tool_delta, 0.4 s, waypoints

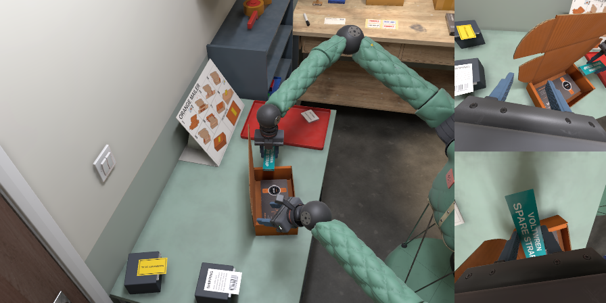R 55 1196 1111, 0 100 1, 99 0 -13, 44. L 26 1101 763, -64 58 50, 61 -1 79, 66. Base. Camera 1320, -7 72 69, 100 10 0

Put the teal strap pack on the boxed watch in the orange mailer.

R364539498499499491496 L499499500500500500500 B500500500
